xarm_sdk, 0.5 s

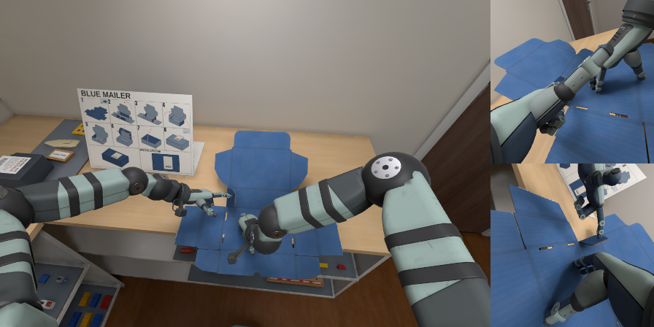R 421 36 836, -3 -1 -100, 90 43 -3, 81, tips 12 -11 103, 18 89 104, 3 95 105, -11 90 102. L 470 155 864, -28 -30 -91, -78 62 4, 49, tips 103 -16 35, 28 -120 81, 5 -34 54, -8 -32 50. Base. Head 6 49. Camera 128 10 1512, 66 7 -75, 11 -99 0
right.set_servo_cartesian([421.1, 35.9, 835.6, -178.0, -0.1, 115.7])
right.set_gripper_position(850)
right.move_thumb(12.4, -10.8, 103.1)
right.move_index(17.7, 89.4, 104.1)
right.move_middle(2.9, 95.5, 104.7)
right.move_ring(-10.5, 89.9, 102.2)
left.set_servo_cartesian([470.2, 154.6, 863.7, 177.6, -23.9, -127.5])
left.set_gripper_position(514)
left.move_thumb(103.4, -15.5, 34.6)
left.move_index(27.9, -120.0, 80.8)
left.move_middle(4.6, -33.8, 53.5)
left.move_ring(-7.9, -31.7, 49.6)
base.move(0.0, 0.0, 0.0)
head.move(6.0, 48.5)

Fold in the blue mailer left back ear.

right.set_servo_cartesian([421.4, 33.6, 827.4, -175.7, -0.2, 115.6])
right.move_thumb(12.3, -10.9, 103.5)
right.move_index(17.8, 89.0, 104.3)
right.move_middle(2.7, 96.0, 105.0)
left.set_servo_cartesian([464.8, 188.4, 860.4, 183.3, -25.5, -132.1])
left.set_gripper_position(517)
left.move_thumb(103.9, -15.2, 34.7)
left.move_index(29.6, -120.3, 80.4)
left.move_middle(4.7, -33.6, 54.0)
left.move_ring(-7.9, -31.6, 49.7)
base.move(0.0, 0.2, 0.0)
